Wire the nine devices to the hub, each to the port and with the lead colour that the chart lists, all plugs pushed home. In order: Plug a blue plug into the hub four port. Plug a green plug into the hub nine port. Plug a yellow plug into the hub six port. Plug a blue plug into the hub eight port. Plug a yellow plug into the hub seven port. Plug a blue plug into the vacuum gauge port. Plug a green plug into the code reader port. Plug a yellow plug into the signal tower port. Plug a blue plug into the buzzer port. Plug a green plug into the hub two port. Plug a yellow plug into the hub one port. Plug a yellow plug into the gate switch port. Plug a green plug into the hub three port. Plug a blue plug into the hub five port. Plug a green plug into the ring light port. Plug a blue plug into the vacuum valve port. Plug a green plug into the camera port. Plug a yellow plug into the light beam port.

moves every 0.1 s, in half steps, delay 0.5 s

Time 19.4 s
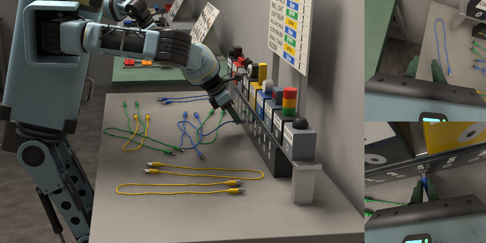C519 R546652677553584506510500401013e492574607 L483617801556583506510500401033e384571834

R509498499
R499498498e499494496
R496498498
hold
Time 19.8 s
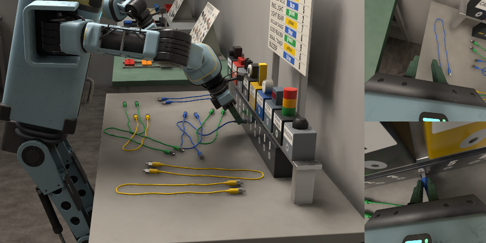C519 R548652677552585506510500401013e493574608 L482617801556583506510500401033e384571834

hold
hold
R500500500500500500500
hold
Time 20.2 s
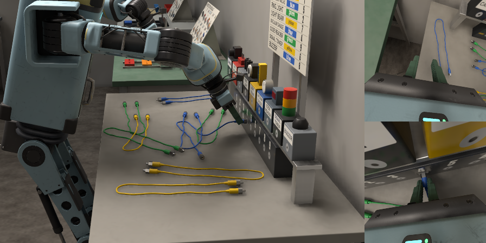C519 R548652677553584506510500401013e493574607 L483617801555583506510500401033e384571834

hold
hold
R499500498500500500513
hold
hold
